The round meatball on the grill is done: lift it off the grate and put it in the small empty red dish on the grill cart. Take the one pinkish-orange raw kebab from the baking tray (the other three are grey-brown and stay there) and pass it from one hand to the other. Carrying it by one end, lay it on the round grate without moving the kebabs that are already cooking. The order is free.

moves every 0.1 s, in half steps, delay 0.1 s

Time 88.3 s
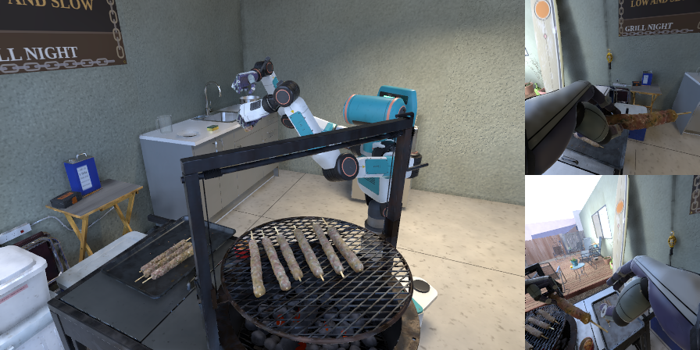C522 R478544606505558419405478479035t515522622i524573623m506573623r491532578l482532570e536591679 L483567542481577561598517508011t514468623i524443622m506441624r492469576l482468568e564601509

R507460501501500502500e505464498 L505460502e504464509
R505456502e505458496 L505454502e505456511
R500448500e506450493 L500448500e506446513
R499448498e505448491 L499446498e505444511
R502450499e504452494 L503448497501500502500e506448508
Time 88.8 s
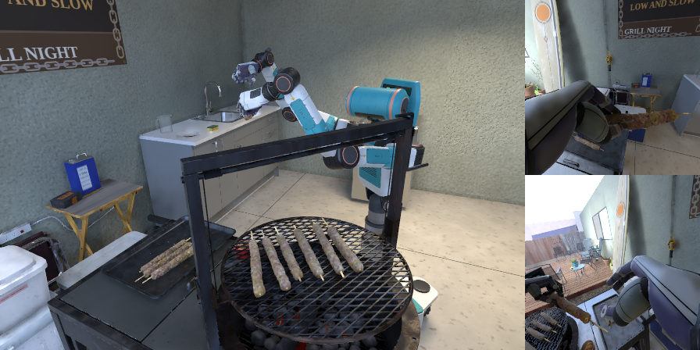C522 R479533607504559419405477478035t515522622i524573623m506573623r491532578l482532570e538580678 L483555543481577561598517508011t514468623i524443622m506441624r492469576l482468568e565589512

R502456499e505456498 L504454498e505454507
R500460500e504460500 L500462500e504460505
R500456500e504458498 L498458501e503454507
R501454502e504454498 L502452504e504450509
R503454503e504456500 L503454503e503452507
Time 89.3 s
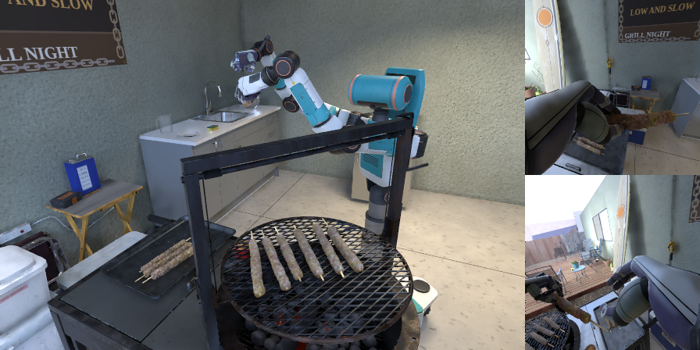C522 R479521606505559419405478478035t515522622i524573623m506573623r491532578l482532570e539567676 L483543542481577561598518508011t514468623i524443622m506441624r492469576l482468568e566576514

R503456501e504456500 L502458499e504454505
R500458500e504458498 L499458498e502454505
R500458500e504458498 L500458500e502454505
R500462500e503462501 L503460501e502460505
R502460499e503460501 L503460501e502458505
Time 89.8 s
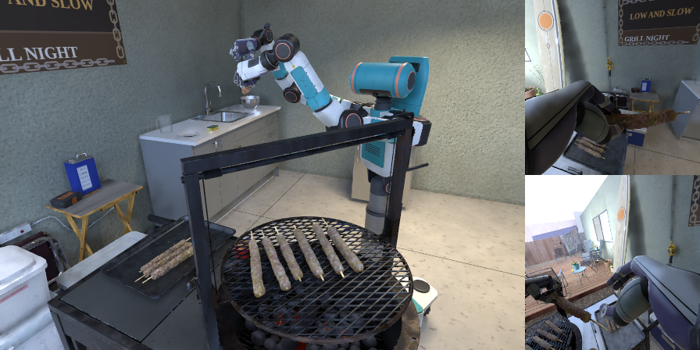C522 R479509607504559419405478478035t515522622i524573623m506573623r491532578l482532570e540555676 L483531542481577561598518508011t514468623i524443622m506441624r492469576l482468568e567563516

R502458499e504458498 L500458500e502454505
R502464499e502464499 L501462497e502460505
R500466500e500466500 L502464499e502464504
R500460500e502462499 L501460502e500460504
R500460500e502460499 L501460502e501458506
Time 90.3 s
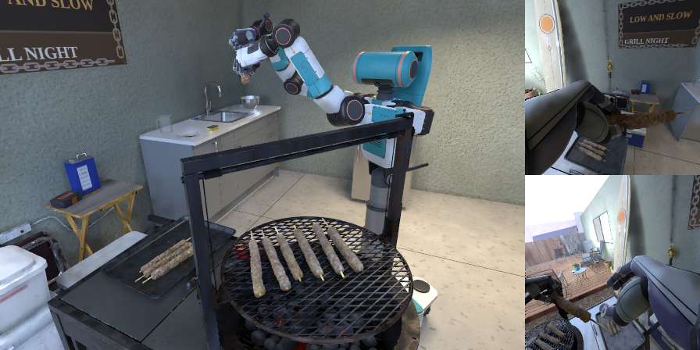C522 R479499607504559419405478478035t515522622i524573623m506573623r491532578l482532570e541544676 L483521542481577561598518508011t514468623i524443622m506441624r492469576l482468568e568553517

R503468501e501468502 L502468499e500468504
R503478501e501476506 L501478497e498480501
R500488500 Le497490499
hold
R500500500
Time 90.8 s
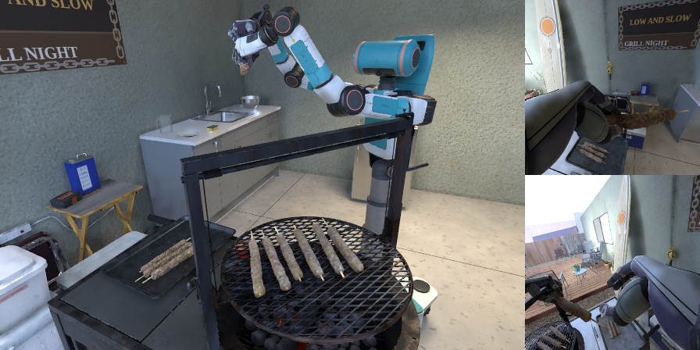C522 R479492607504559419405477478035t515522622i524573623m506573623r491532578l482532570e541537676 L483514542481577561598518508011t514468623i524443622m506441624r492469576l482468568e567546518

L503496501502500499500
hold
L504496500500500500500
L500498500
L498498501
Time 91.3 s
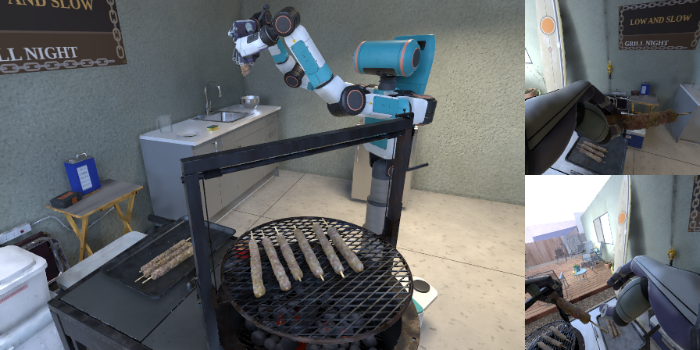C522 R479492606504559419405477478035t515522622i524573623m506573623r491532578l482532570e541537676 L483514542481577561598517508011t514468623i524443622m506441624r492469576l482468568e568546518

hold
hold
L503496501
hold
L502498499
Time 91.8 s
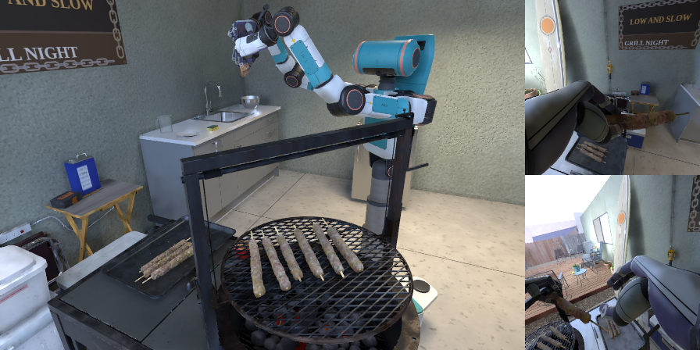C522 R478492607504559419405477479035t515522622i524573623m506573623r491532578l482532570e541537676 L483514542481577561598517508011t514468623i524443622m506441624r492469576l482468568e567545518

hold
hold
hold
hold
hold
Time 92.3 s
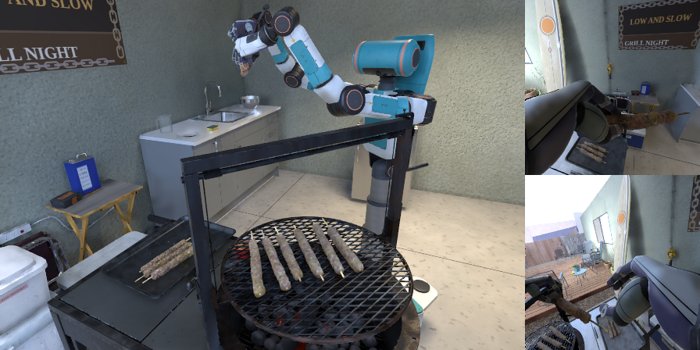C522 R478492607504559419405477479035t515522622i524573623m506573623r491532578l482532570e541537676 L483514542481577561598517508011t514468623i524443622m506441624r492469576l482468568e567545518

hold
hold
hold
hold
hold
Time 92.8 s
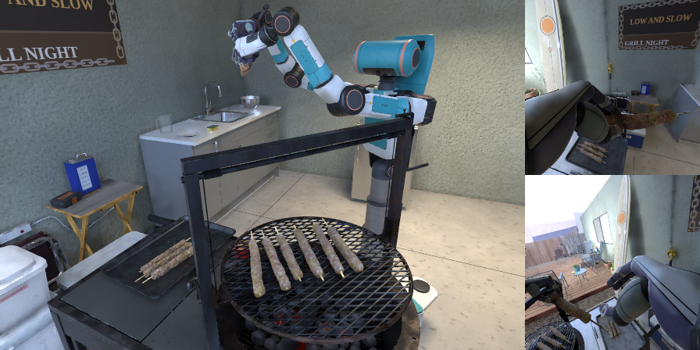C522 R478492607504559419405477479035t515522622i524573623m506573623r491532578l482532570e541537676 L483514542481577561598517508011t514468623i524443622m506441624r492469576l482468568e567545518

hold
L517484484502494499500
L533468466502488499500
L547454449504482498500e529482450
L555448441504478498500e539476439
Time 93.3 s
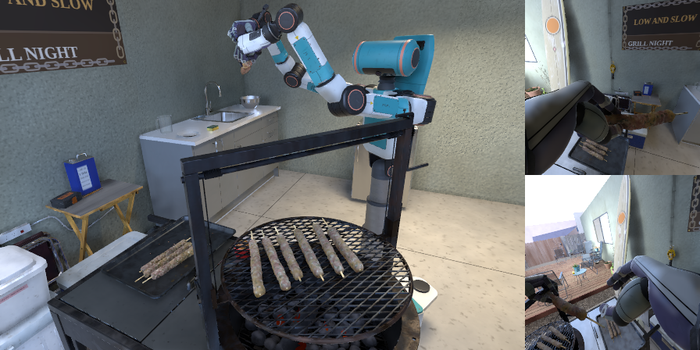C522 R478492607504559419405478479035t515522622i524573623m506573623r491532578l482532570e541537676 L486511539479577561598517513011t514468623i524443622m506441624r492469576l482468568e569545516

L562446436504476498500e537476449
L564444437504476498500
L564444437504476498500
L566444436504474498500
L570448435505474498500
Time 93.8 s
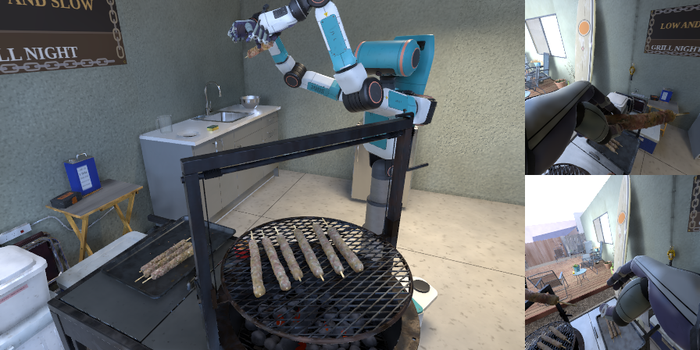C522 R478492607504559419405478479035t515522622i524573623m506573623r491532578l482532570e541537676 L501496521466575557592515535011t514468623i524443622m506441624r492469576l482468568e578538503

L572450436505474498500
L576450439504474498500
L576454439502474499500e548466466
L575460437502474499500e565466454
L579462437504474498500e578466453
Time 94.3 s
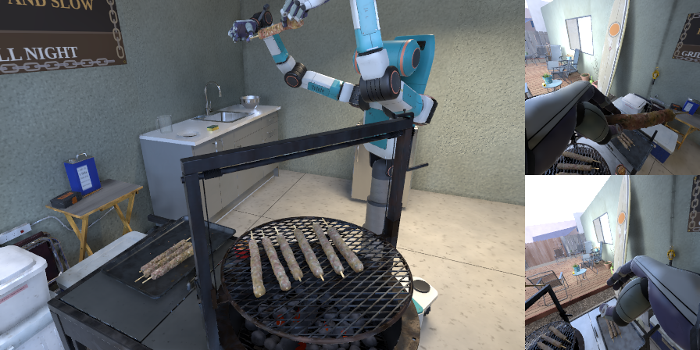C522 R479492607504559419405477479035t515522622i524573623m506573623r491532578l482532570e541537676 L520483504454574550581512558011t514468623i524443622m506441624r492469576l482468568e588529495

L585466441504474500500e583468455
L588470446503474501500e585474459
L591478447503474501500e587480460
L592486451503474501500e591488463
L595498452503474501500e591498464
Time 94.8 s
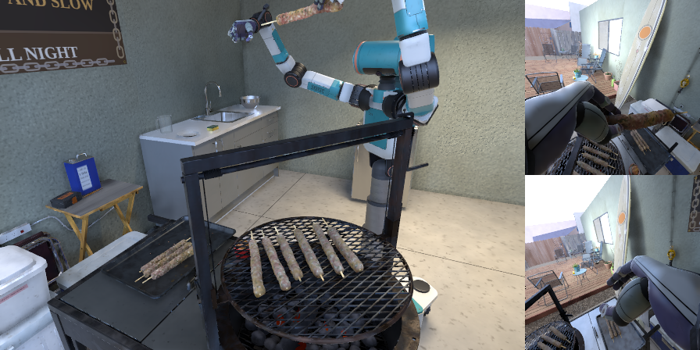C522 R478492606504559419405478478035t515522622i524573623m506573623r491532578l482532570e541537676 L545475485441572537562510578011t514468623i524443622m506441624r492469576l482468568e616521480

L595508452501474502500e578510468
L589520448501474502500e567524469
L577532442501472502500
L564546437501470502500
L552556434501470502500
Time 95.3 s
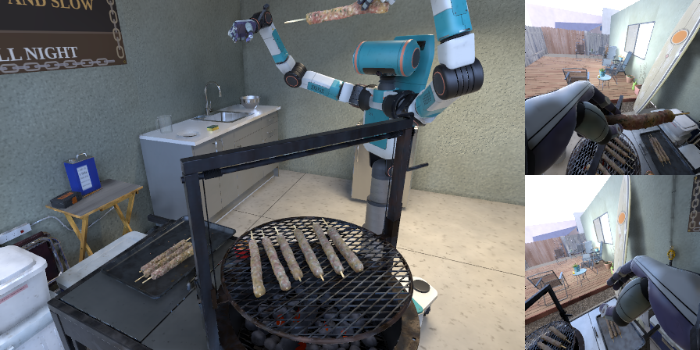C522 R479492606504559419405477478035t515522622i524573623m506573623r491532578l482532570e541537676 L568480470432570521539510592011t514468623i524443622m506441624r492469576l482468568e635530471

L536564432501472502500
L522572431501472502500
L511576434499474503500
L501578436499476503500
L494580437501476502500
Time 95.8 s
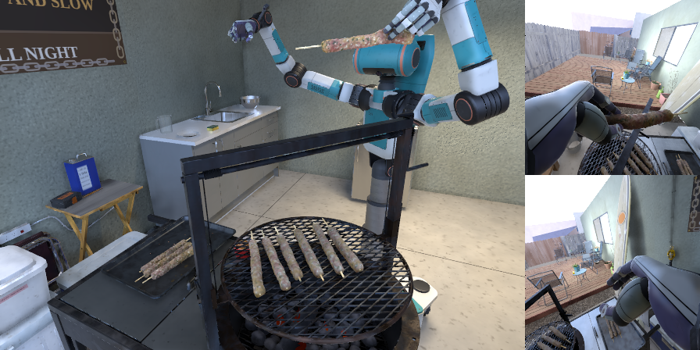C522 R479492606504559419405478478035t515522622i524573623m506573623r491532578l482532570e541537676 L575498452428569504515511598011t514468623i524443622m506441624r492469576l482468568e647543466

L489580439501478502500
L483580442499478503500
L481580441499478503500
L481580441499480503500
L483582440501482502500
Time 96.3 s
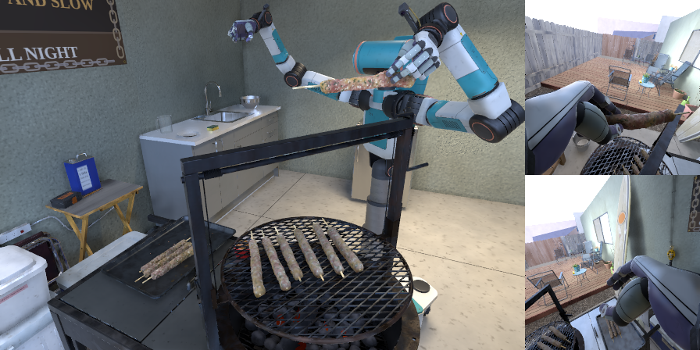C522 R479492606504559419405477478035t515522622i524573623m506573623r491532578l482532570e541537676 L571520435427567488494511599011t514468623i524443622m506441624r492469576l482468568e659554465

L483582442500482500500
L486582443498482501500
L486582443498484501500
L481584443500486500500
L481584443502488499500
